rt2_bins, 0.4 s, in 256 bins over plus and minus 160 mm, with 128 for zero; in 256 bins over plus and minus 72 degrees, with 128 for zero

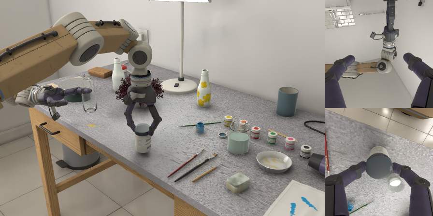R 539 -224 84, -1 0 -100, -28 96 0, 40, tips 0 -29 145, 0 28 146. L 437 -30 166, 26 -95 19, 96 27 1, 89, tips 0 53 146, 0 -53 146. Camera -81 -949 589, 63 65 -42, 71 -70 -1

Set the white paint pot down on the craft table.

0 129 127 120 128 128 128 203 128 128 128 128 128 128 127 128 128 128 128 128 74 128 128 128 128 128 128
